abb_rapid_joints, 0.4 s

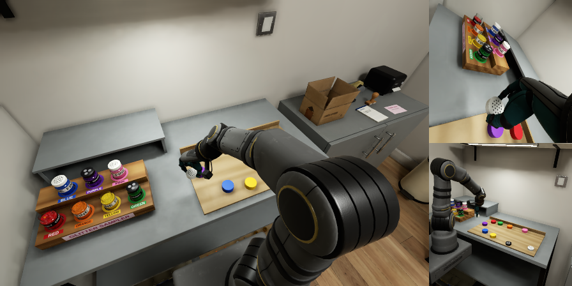R joints -33 -8 -38 132 39 34 -76, 405 51 953, 0 -1 -100, 74 67 -1, 21, tips 13 16 104, 13 61 105, 5 37 53. Torso joints 510. Base. Camera 14 128 1485, 65 -27 -71, -38 -93 0
MoveAbsJ [-33.5,-8.1,-37.6,132.0,38.8,34.3,-75.7], vmax, fine, tool0;
g_MoveTo 21.0;
Set_thumb [12.8,15.7,104.3];
Set_index [12.9,61.2,105.1];
Set_middle [5.5,37.3,52.9];
Set_torso [510.0];
Set_base [0.0,0.0,0.0];

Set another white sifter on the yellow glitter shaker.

MoveAbsJ [-42.5,-0.1,-22.2,121.7,34.7,29.4,-54.3], vmax, fine, tool0;
g_MoveTo 5.7;
Set_thumb [14.2,29.5,101.7];
Set_index [14.4,49.0,102.5];
Set_middle [5.5,36.9,53.2];
